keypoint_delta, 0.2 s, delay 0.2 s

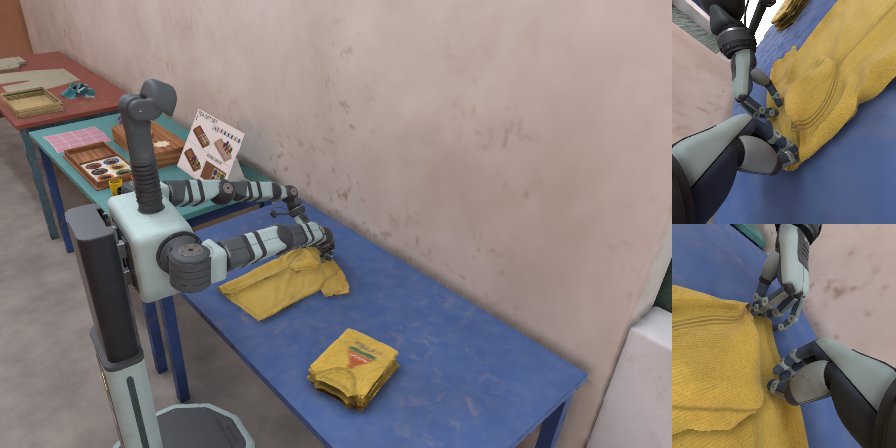R -28 1138 1672, -6 99 10, 23 -8 97, 8, tips 13 31 103, 17 51 105, 3 51 105, -11 46 103. L -100 1134 1761, 0 100 -5, -75 3 67, 0, tips 13 -36 104, 19 -42 106, 2 -40 106, -11 -77 102. Base. Camera 1151, 1 51 86, 100 -2 0

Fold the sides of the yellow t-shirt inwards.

R500501500499501495501500504t499498500i500500500m500500500r500500500 L498499502496500503502500497t500507501i498492499m501489499r500523501 B500500500
